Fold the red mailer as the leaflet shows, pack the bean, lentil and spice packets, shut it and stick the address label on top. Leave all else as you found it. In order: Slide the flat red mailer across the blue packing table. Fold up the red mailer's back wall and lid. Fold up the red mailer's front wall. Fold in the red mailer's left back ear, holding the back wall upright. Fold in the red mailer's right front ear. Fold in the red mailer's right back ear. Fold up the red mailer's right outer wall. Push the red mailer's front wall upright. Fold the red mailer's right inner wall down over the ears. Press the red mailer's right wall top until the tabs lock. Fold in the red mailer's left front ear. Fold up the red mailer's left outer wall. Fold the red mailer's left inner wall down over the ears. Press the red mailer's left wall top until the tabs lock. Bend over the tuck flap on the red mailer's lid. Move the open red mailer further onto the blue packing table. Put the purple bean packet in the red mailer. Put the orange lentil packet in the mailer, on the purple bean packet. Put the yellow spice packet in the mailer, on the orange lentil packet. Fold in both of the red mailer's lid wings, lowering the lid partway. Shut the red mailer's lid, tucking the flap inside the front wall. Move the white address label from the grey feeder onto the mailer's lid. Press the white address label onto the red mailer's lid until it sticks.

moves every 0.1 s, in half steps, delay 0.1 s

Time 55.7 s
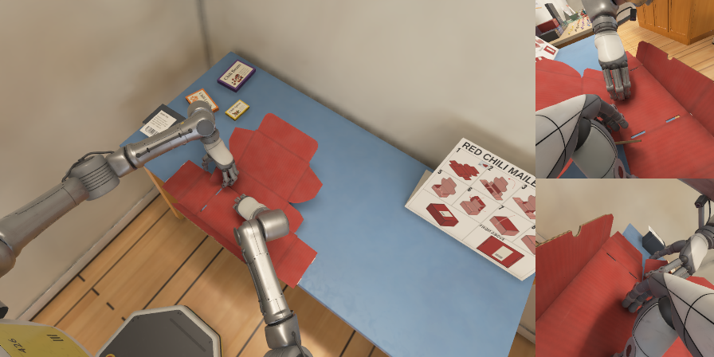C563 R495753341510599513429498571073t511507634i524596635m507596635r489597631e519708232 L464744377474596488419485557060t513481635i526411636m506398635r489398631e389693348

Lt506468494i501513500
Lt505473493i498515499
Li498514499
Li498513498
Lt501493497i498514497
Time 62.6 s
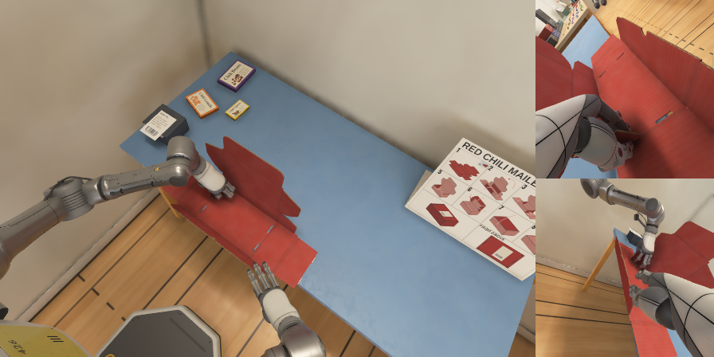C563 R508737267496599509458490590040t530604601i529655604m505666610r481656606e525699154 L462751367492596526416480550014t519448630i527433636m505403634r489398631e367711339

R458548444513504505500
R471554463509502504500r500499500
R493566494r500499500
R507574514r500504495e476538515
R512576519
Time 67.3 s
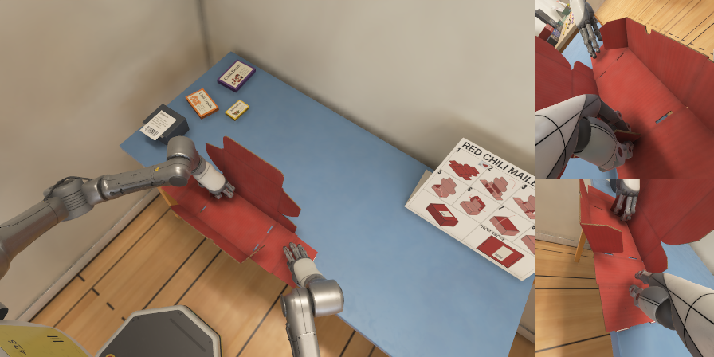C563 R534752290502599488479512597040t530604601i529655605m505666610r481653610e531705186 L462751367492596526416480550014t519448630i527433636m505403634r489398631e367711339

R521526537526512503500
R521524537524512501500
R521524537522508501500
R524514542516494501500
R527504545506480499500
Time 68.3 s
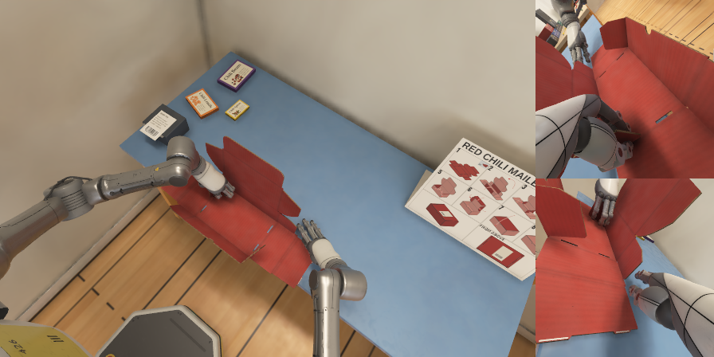C563 R547759312496599509464490593040t530604601i529655605m505666610r481653610e533703204 L462751367492596526416480550014t519448630i527433636m505403634r489398631e367711339

R499500522500474500500
R501498515500484500500
hold
hold
hold
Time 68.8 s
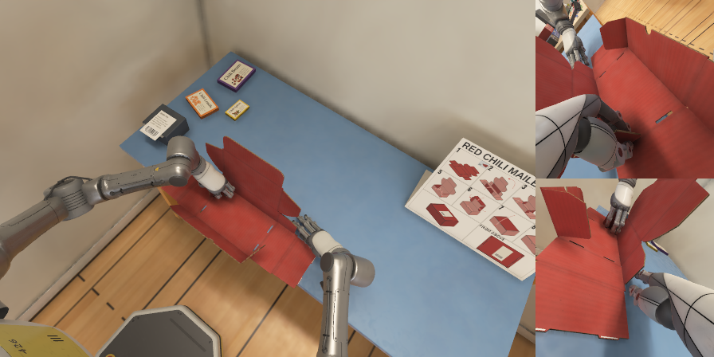C563 R547759315495599509451489586040t530604601i529655605m505666610r481653610e534701210 L462751367492596526416480550014t519448630i527433636m505403634r489398631e367711339

R479500481500496500500
R459500461500494500500
R451500451500492500500i500500499
R450500455500490500500
R452500467500480500500i501500500
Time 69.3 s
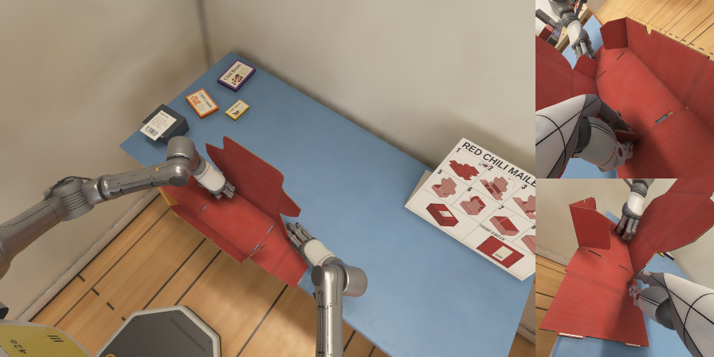C563 R538759306495599509446489584040t530604601i527655604m505666610r481653610e533703199 L462751367492596526416480550014t519448630i527433636m505403634r489398631e367711339

R452500484498472500500i502500501
R452500516498470502500
R448500542500474502500i502500500
R450500553500478500500m501500501
R459498551498480500500i500500499m501500501
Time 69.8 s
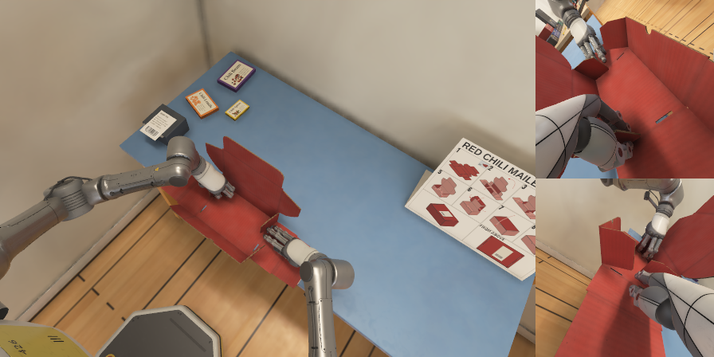C563 R525759311493599508428489568039t530604601i529655605m504665611r481653610e532703207 L462751367492596526416480550014t519448630i527433636m505403634r489398631e367711339

R476498538498486500500m501501500
R489498524500494500500r499504494
R495500515500496500500m500500499r499505493
R498496512500496500500
R497474505r498505493
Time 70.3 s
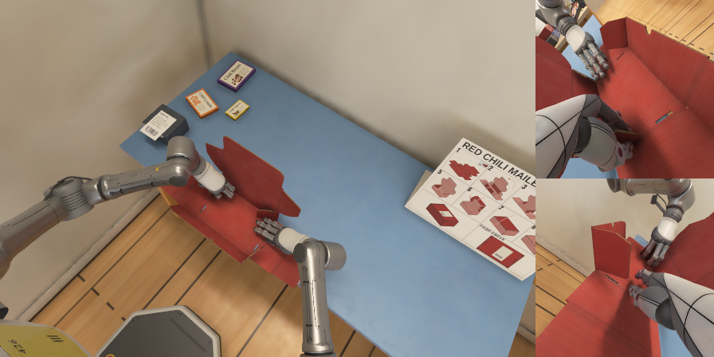C563 R522759317492599507422490562039t530604601i529655604m505664613r482654609e531702216 L462751367492596526416480550014t519448630i527433636m505403634r489398631e367711339

R499450496m500499500r498504493
R500438488500504500500m500499500r498504492
R499438487500508500500m500504495
R496438489500510500500r499499498
R495440487498512502500r499501496
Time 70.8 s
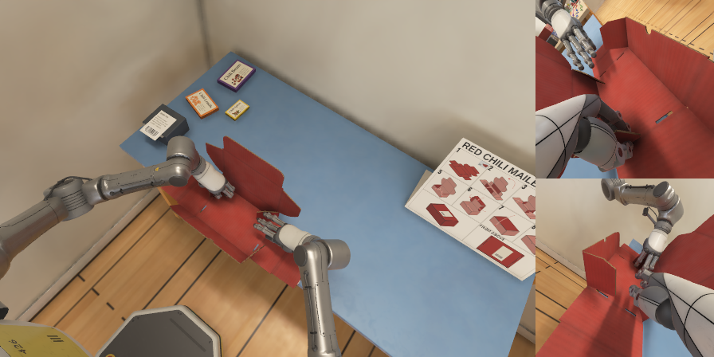C563 R521743314493599507425490565038t530604601i529655604m505662615r480657602e535698211 L462751367492596526416480550014t519448630i527433636m505403634r489398631e367711339

R496458471496516499500r500499502
R500476453493522496500r501500502
R502486443491526494500m500499500r501499504
R500486443489528494500r501498504
R499488445489528494500m500504495r500500501
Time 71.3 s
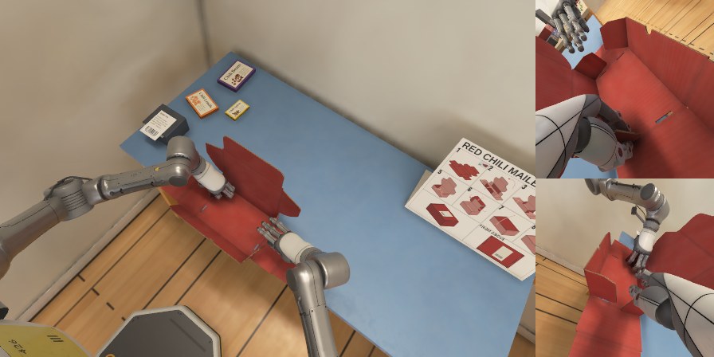C563 R521736302498600502440497580037t530604601i529655604m505660617r481656605e538695196 L462751367492596526416480550014t519448630i527433636m505403634r489398631e367711339

R499488445491526494500
R500486443491526494500
R498490442491528494500m500504495
R484512438498528498500m500499500
R470534430508528502500
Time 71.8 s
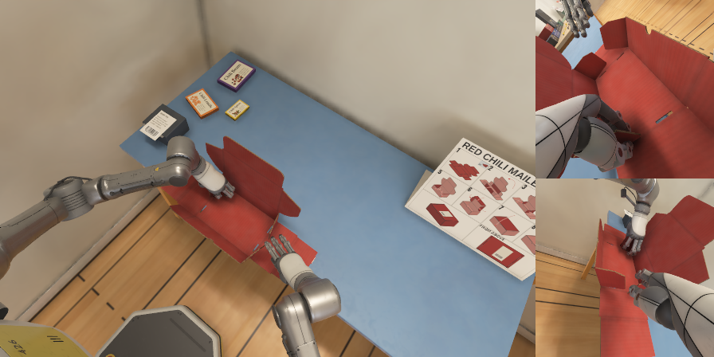C563 R521734285502600496464505593038t530604601i529655604m505662615r481657605e537694179 L462751367492596526416480550014t519448630i527433636m505403634r489398631e367711339

R463544425513530505500m500499500e437548393
R461548424515530505500m500506493
R462550427516530503500
R459550430514530501500
R451560443514530501500
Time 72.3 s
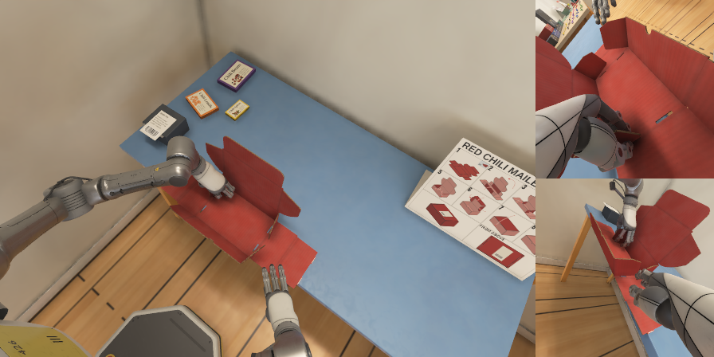C563 R511746266499599510492490599038t530604601i529655604m505663614r481657605e515707149 L462751367492596526416480550014t519448630i527433636m505403634r489398631e367711339

R443570458515530499500m500499500
R440578463515532497500
R443574468513530497500m500499500
R463546480509518498500m500506493
R485518495
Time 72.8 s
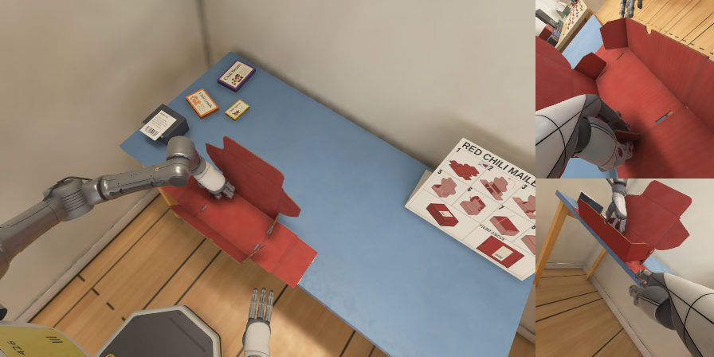C563 R498763256504597523517477596036t530604601i529655604m505659618r481657605e476722136 L462751367493596526415480550014t519448630i527433636m505402634r489398631e367711339

hold
hold
Rm500499500
R498500500
R494514507500504500500m500504495
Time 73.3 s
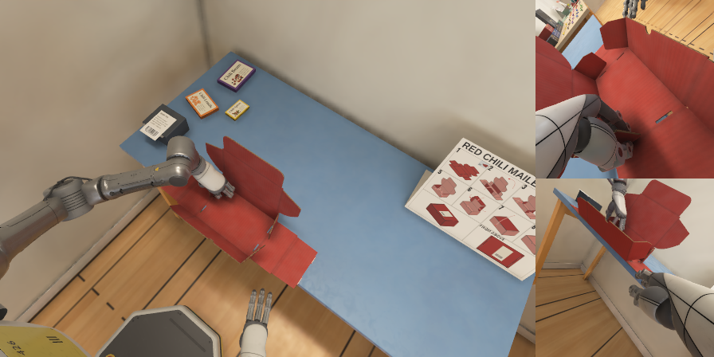C563 R498763256504597522517477596037t530604601i529655604m505659618r481657605e475722136 L462751367492596526416480550014t519448630i527433636m505403634r489398631e367711339

R485538521500510500500
R479554532502512498500
R477558534502514498500
R490544537500510498500m500499500
R515520546500504498500
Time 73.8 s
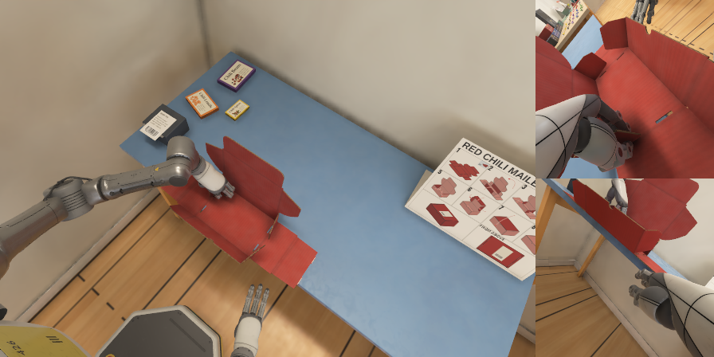C563 R494776264507597523527476593038t530604601i529655604m505662615r481657605e460732146 L462751367493596526416480550014t519448630i527433636m505402634r489398631e367711339

R534504552m500504495
R542500554
R532490541502500500500
R517476518504498499500m500504495
R506466501504496499500m500499500
